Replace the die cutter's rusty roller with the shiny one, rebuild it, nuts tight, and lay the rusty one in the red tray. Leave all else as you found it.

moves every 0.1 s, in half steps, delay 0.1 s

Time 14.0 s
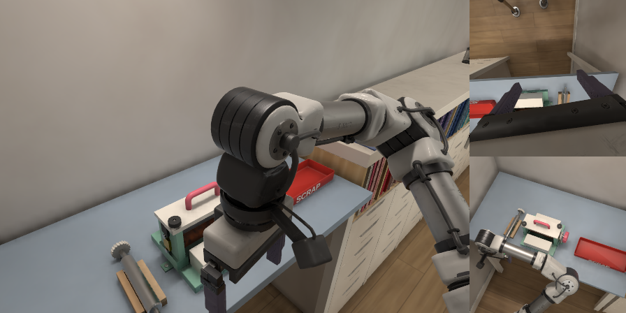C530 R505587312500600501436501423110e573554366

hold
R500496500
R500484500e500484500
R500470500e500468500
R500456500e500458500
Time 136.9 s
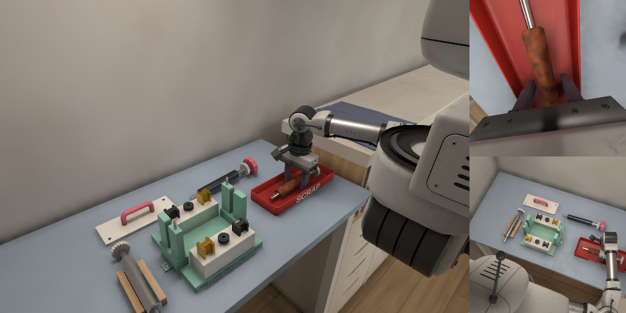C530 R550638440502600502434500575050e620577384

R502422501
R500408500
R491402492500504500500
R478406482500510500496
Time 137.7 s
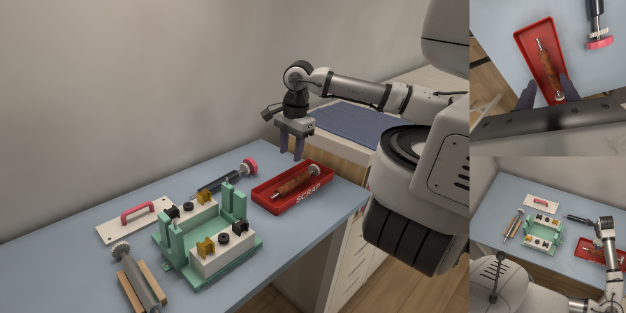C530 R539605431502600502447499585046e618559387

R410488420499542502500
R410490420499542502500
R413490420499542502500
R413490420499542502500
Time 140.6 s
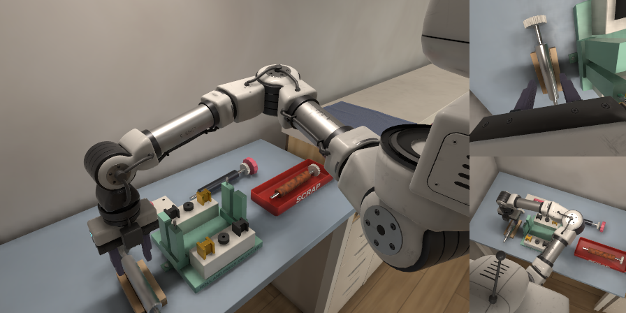C530 R449621350500600500579500562046e522548401

R499546502
R499548502
R500542500
R500530500
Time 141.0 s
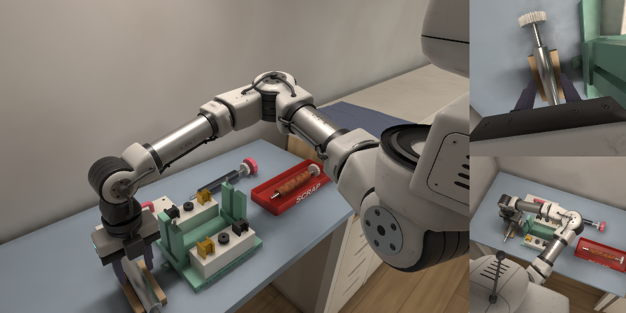C530 R449630351500600500579500562046e521552402

R500516500
hold
R500502500501500498460
R500502500501500498460
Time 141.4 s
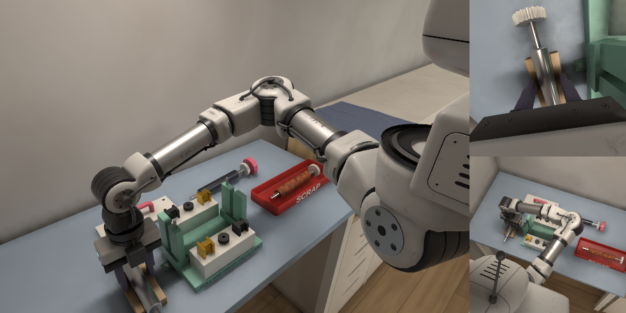C530 R449634351500600500579500562046e520554402

R500502500500500500460
hold
R500502500498500499466
hold
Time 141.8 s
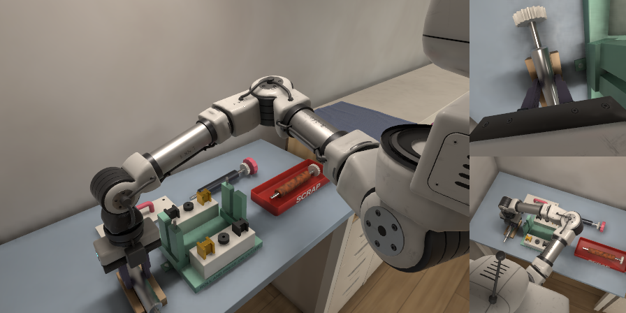C530 R449634351500600501579500562030e520554401

hold
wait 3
R500478500
R500450500
R497416500
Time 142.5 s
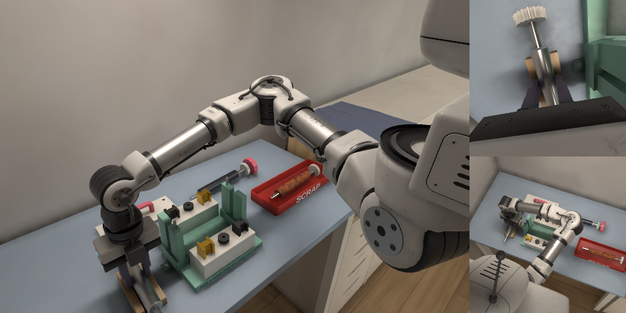C530 R449631351501600500579499562030e520554401

R502392501502502501500
R507386508502510501500
R516394515500520500500
R532412531500540500500e553458507
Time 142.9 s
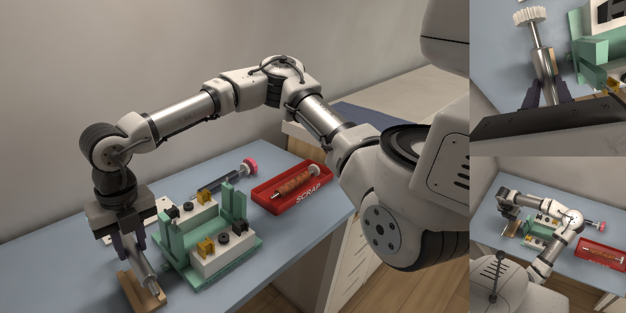C530 R450611352501600500582499558030e524543401

R550430546500562500500
R568452563500584500500e595488523
R582466574500598500500e610498522
R587476580500604500500
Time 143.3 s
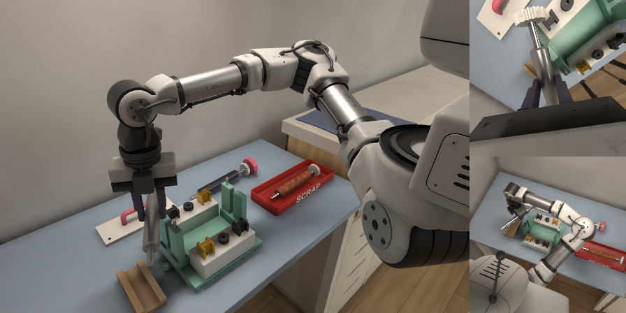C530 R462598362500600500599500511030e538536404

R585476579500604500500e616496506
R576478569500592500500e598508502
R564486557500578500500
R547508543498558499500
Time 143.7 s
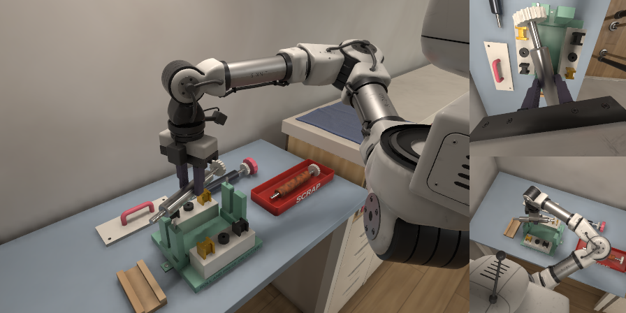C530 R479594378500600500582500443030e563536406

R531530528500538500500
R517546514500520500500
R507546503
R503528500
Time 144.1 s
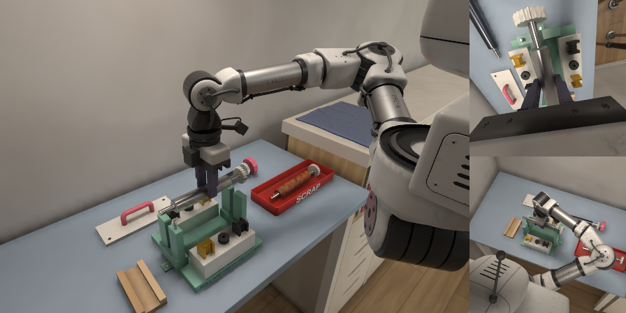C530 R485602383500600500565500424030e572537405

R500508500
R500498500
hold
hold
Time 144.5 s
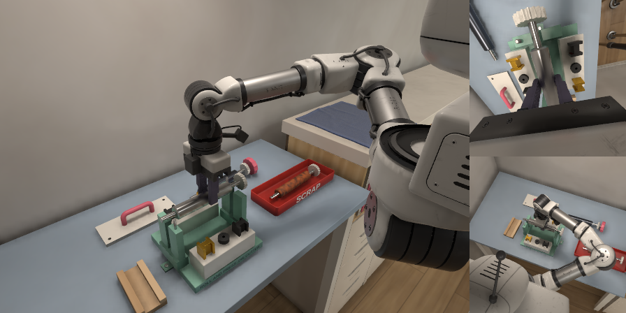C530 R485606383500600500565500424030e572539405

hold
R500502500501500498500
R501514498
R500528497501500498500
R500538497
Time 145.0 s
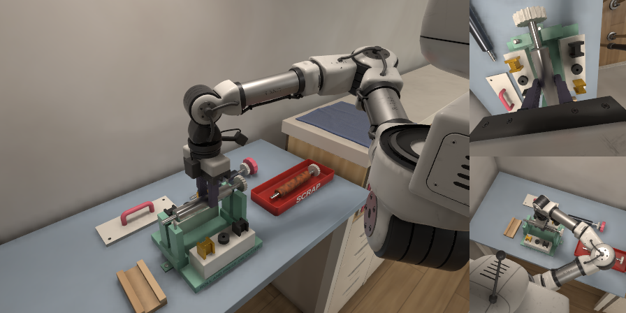C530 R485608383501600501565500424030e571539406

R501552498e492532509
R501562498
R501562498
R501554498
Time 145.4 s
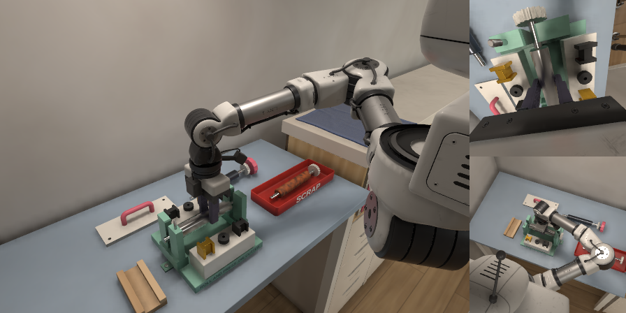C530 R485621383501600501565500424030e570546407

R501534498
R501514498
hold
hold
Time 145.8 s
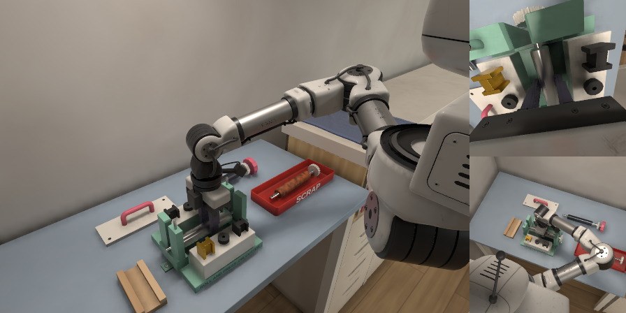C530 R485628383501600501565500424030e568549408

R501506498498500499516
hold
hold
hold
hold
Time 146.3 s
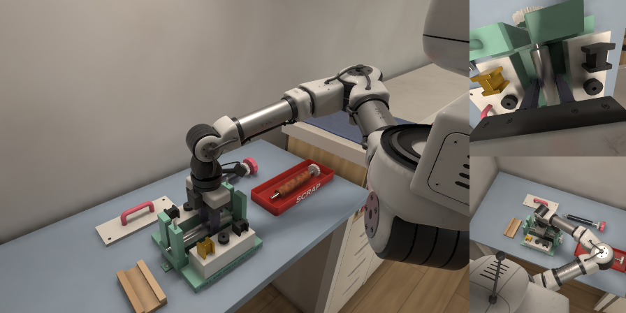C530 R485628383501600501565500424041e568550408

hold
hold
hold
R500476503
R499450504500494500496
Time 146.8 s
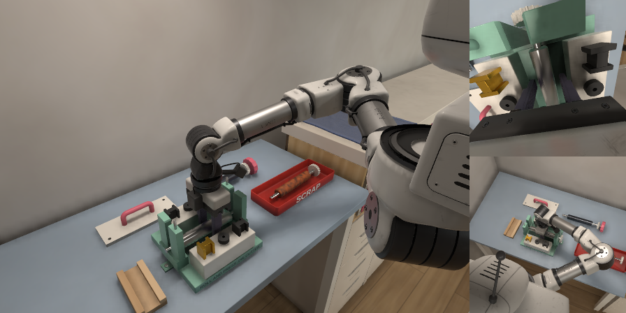C530 R485628383501600500565499424046e568550408

R497432513502474501500
R495430522500452500500
R491440534500426500500
R489454542500404500500
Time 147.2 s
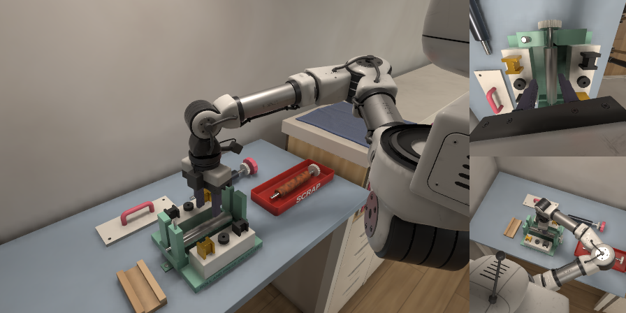C530 R484614386501600501582500443042e570544407

R488464547500394500500e502518504
R488466547500392500500e501522506
R489468545500396500500
R490474541500404500500
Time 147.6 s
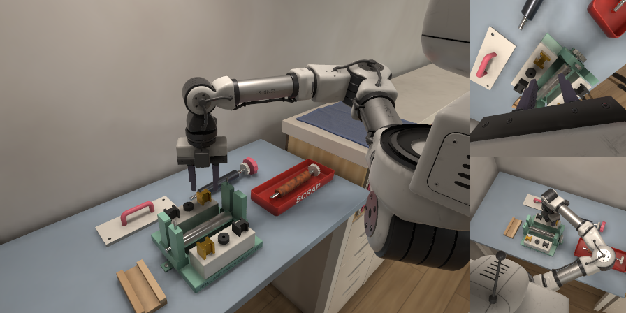C530 R482606396501600500599499515042e571547408

R491496534500422500500
R494524523500444500500
R497544513502468501500
R498548506502484501500
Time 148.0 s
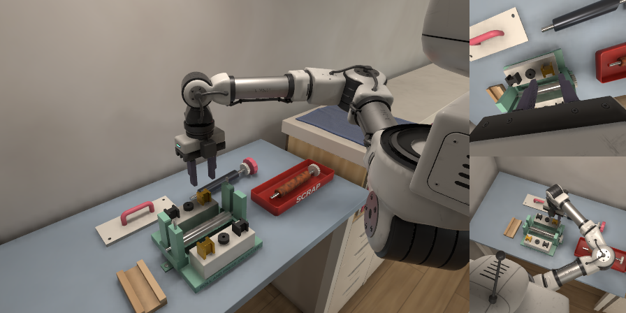C530 R480607402501600500579499562042e570550408

R499534502
R500516500
hold
hold
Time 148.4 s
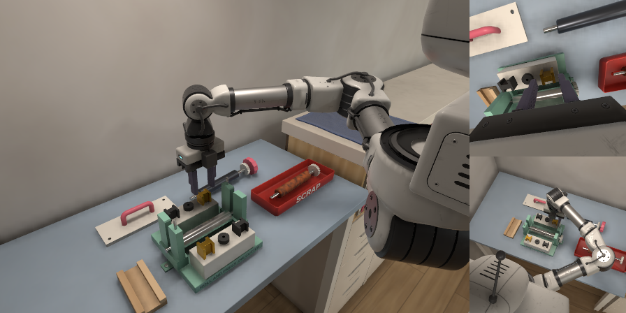C530 R480613403501600501576499565042e570554409

hold
R500512500
R500526500500502500500
R500528500
R500522500
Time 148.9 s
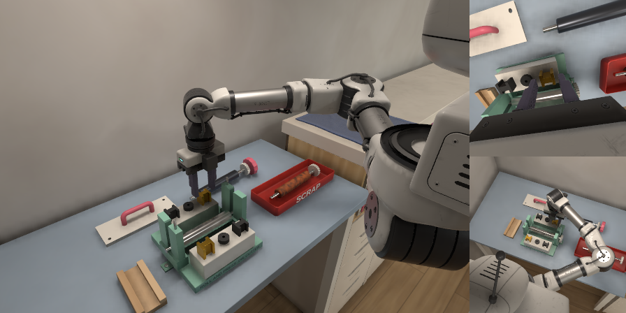C530 R480616403501600501577499564042e570555409

hold
R498504499
hold
R500500500500500500460
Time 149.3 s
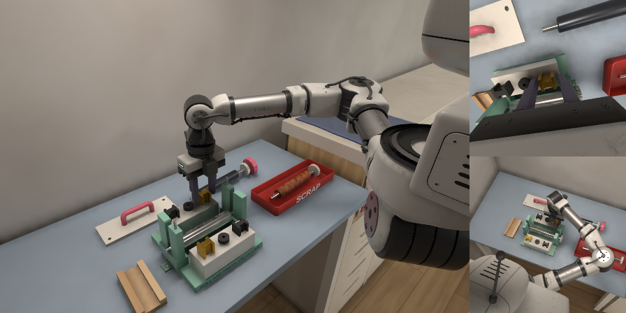C530 R480619403501600501577499564042e570556409

R500500500499500502460
R500500500499500502460
hold
hold
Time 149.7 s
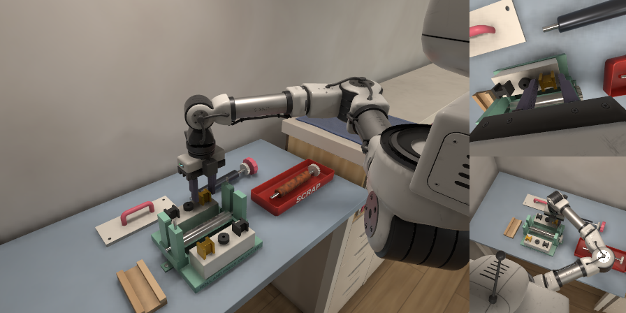C530 R480619403500600500577500564042e570557409

hold
R500500500501500498465
hold
hold
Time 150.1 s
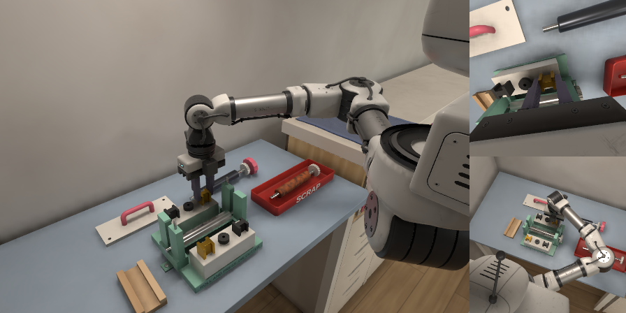C530 R480619403500600500577500564028e570557409

hold
hold
hold
R502500501
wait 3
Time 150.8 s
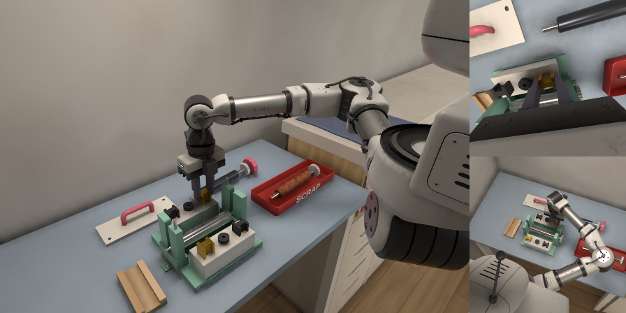C530 R480619403500600500577499564028e570557409

R500482500
R500458500
R503432500
R510418498e508466493
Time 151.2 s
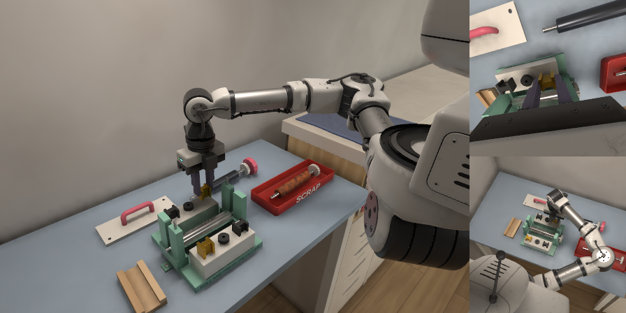C530 R480613403500600501577499564028e570554409

R528416491e526468490
R547422484
R563438479
R570462474
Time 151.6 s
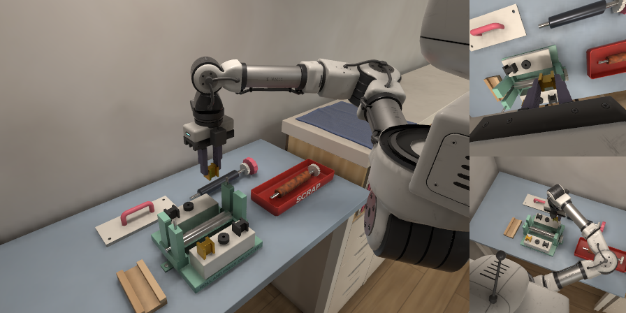C530 R487596400500600501577499564028e575547407

R560494477
R545522482
R525538492
R511542496
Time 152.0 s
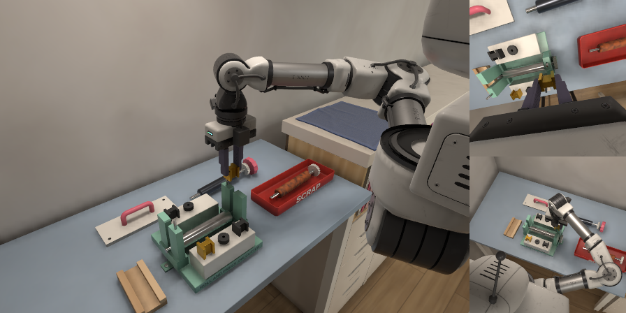C530 R499596396500600501577499564028e588546403

R504530498
R500512500
hold
R500500500500498500500
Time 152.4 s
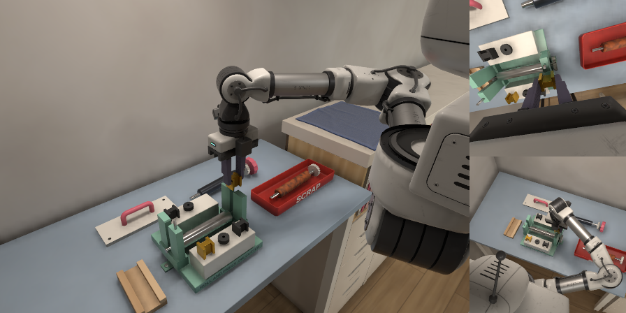C530 R500601396501600501577499564028e589549403

R500500500
hold
hold
R500508500
R500520500
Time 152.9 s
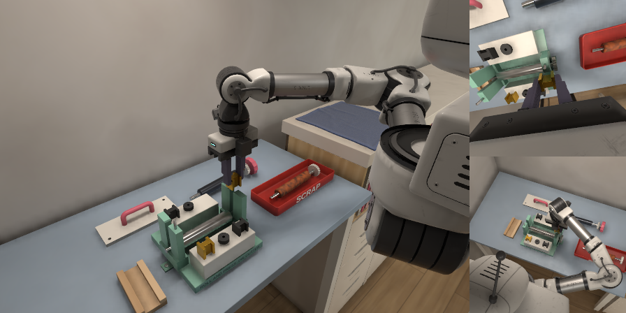C530 R500602396501600501576499565028e589549403

R501530498
R501536498
R500548500
R500558500
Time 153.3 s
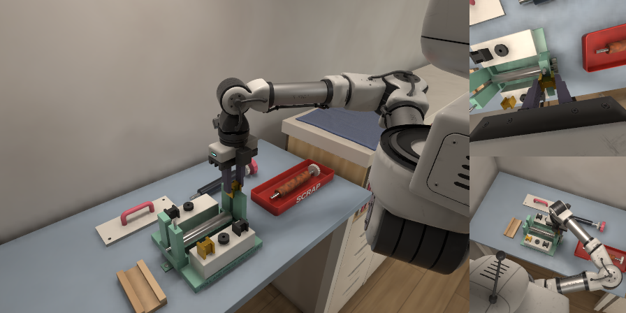C530 R500609396501600501576499565028e589552404

R501558498
R501550498
R500532500
R500516500
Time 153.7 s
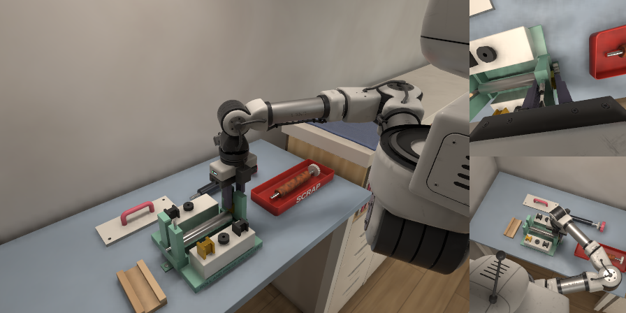C530 R500620396501600501576499565028e589557404

hold
R501504498
hold
hold
R500506500498500499514
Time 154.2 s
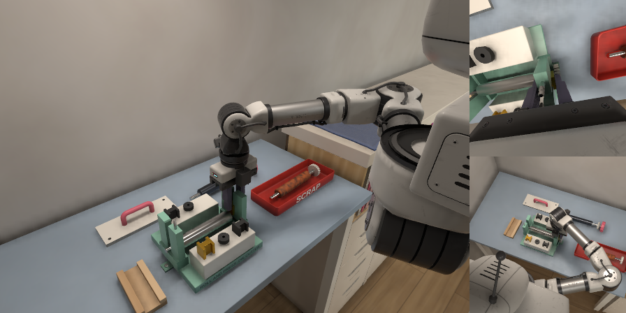C530 R500621396500600501576499565028e589558404

hold
hold
R501506498500500500500
hold
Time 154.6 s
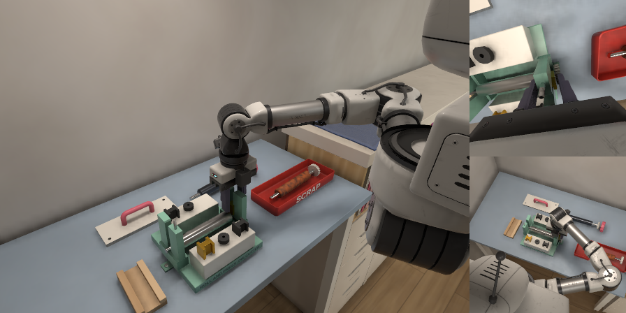C530 R500621396501600500576500565042e589558404

hold
hold
hold
R502478501e498496499
R502450501e500482497
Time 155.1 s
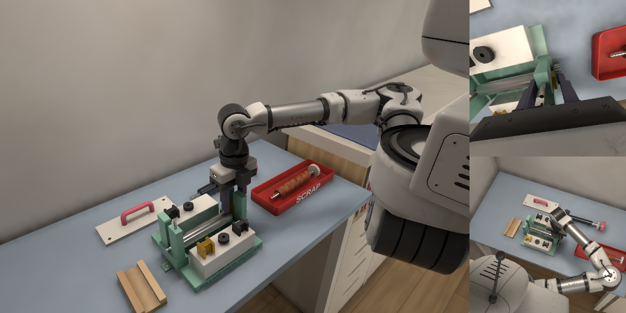C530 R500621396500600500576500565042e589558404

R500426500e501466496
R498418499e498462496
R493434487
R487460469
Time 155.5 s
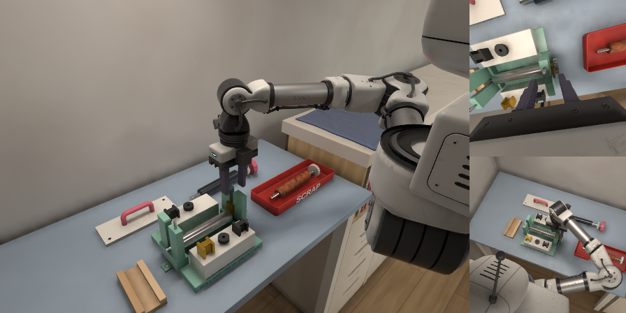C530 R500606396500600500576500565042e590553404

R475490439
R464510411
R458518396
R457520394
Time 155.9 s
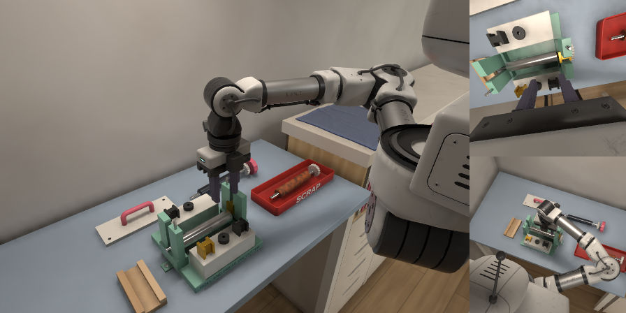C530 R493604381500600500576499565042e582549405

R461520402
R466520418
R477526448
R490534474
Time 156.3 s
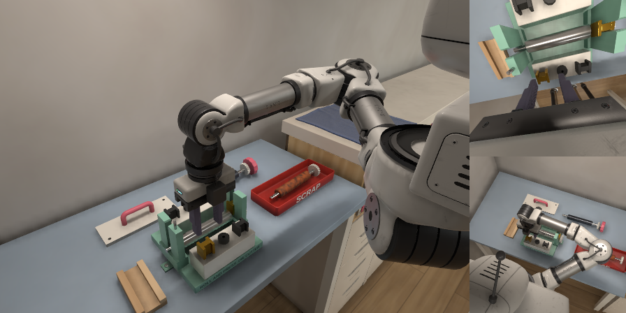C530 R485609362500600501576499565042e564546408

R498526490
R500512497
hold
hold
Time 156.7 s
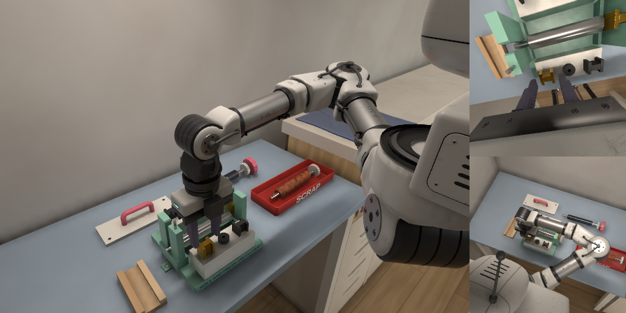C530 R485613360500600501576500565042e560548409

hold
R498512499
R498526499498502499500
R498528499
R500520500500502500500
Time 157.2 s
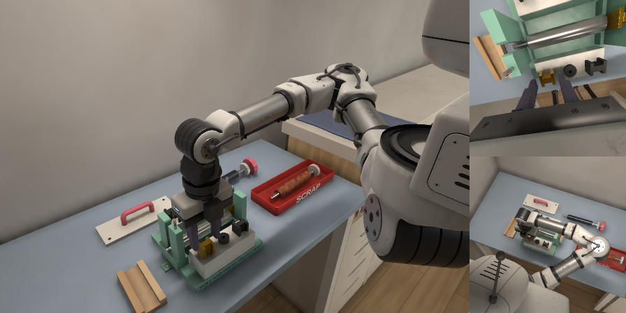C530 R485616360501600500576499564042e560549409

R500510500
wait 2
R500500500500500500460
R500500500500500500460
R500500500500500500460
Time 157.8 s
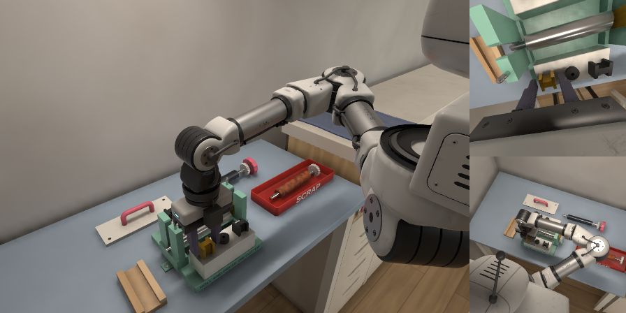C530 R484619360500600500577500564042e559550409

hold
R500500500500500500468
hold
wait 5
R500480500
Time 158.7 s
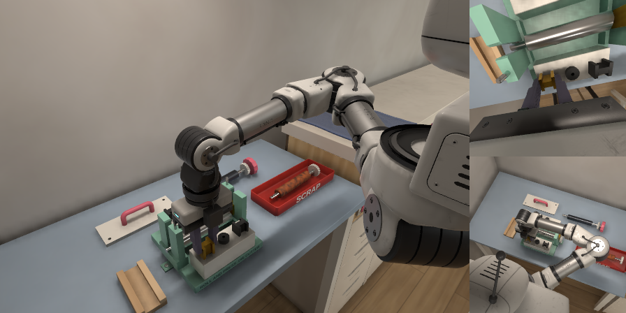C530 R484619360500600500577500564028e559550409

R500456500e508486499
R499432502e507476495
R493418505
R474416510
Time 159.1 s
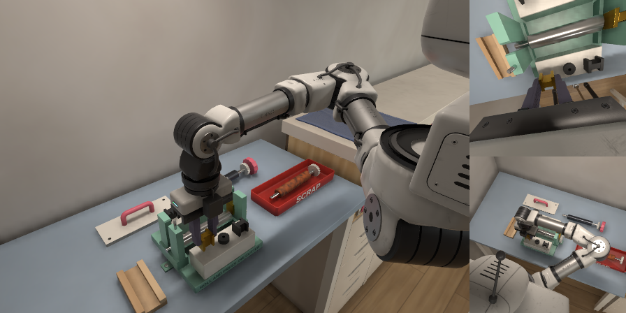C530 R484610360500600500577500564028e560547409

R456426516
R437444524
R426464528500498500500
R436494522
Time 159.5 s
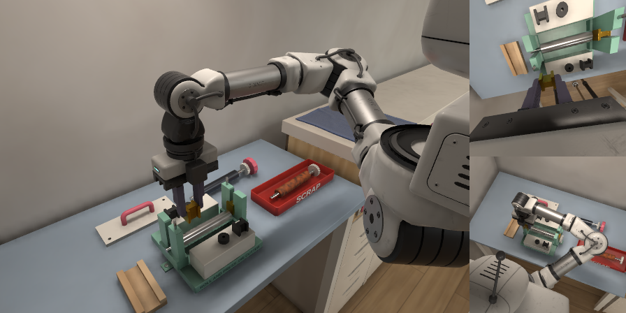C530 R476595363501600500577500564028e555540407

R453522516
R474540510
R489542504
R497528500
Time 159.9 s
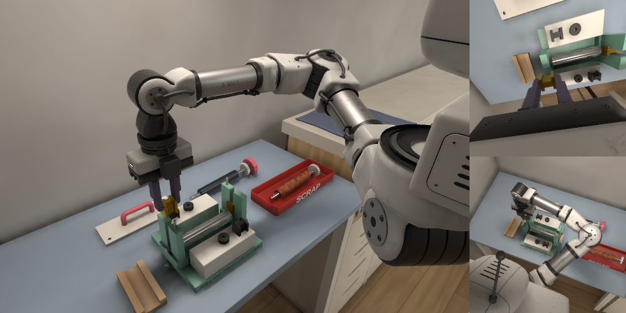C530 R465597367501600500576500564028e546542407

R500512500
hold
hold
R500500500
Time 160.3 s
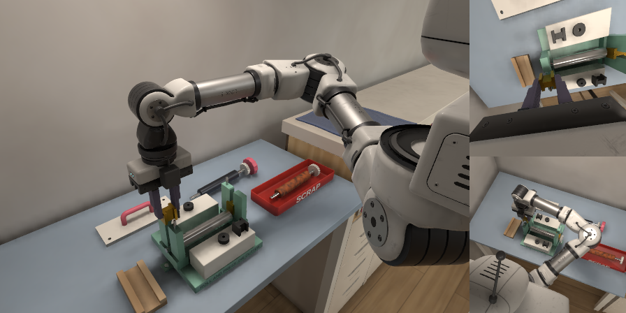C530 R465601367501600500576500564028e546544407

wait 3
R501508498
R501518498
R500530500
R500538500
